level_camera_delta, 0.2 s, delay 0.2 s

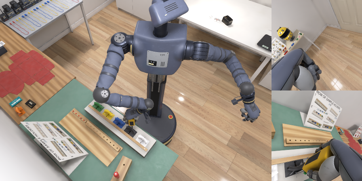R -75 1242 556, -8 100 1, -98 -7 -17, 35, tips 19 17 124, 22 68 126, 4 67 126, -13 63 121, -28 87 110. L 623 1100 495, 0 100 0, -53 0 85, 0, tips 21 -44 80, 18 -47 124, 6 -44 74, -10 -40 66, -22 -38 60. Base. Camera 1444, -3 84 55, 100 3 0

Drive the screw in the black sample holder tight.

R503495499499461500484t492545482i498473490m501487495r500497499l500501500 L500500500t501500500i499498501m500500500r500501500l500500500 B500500500
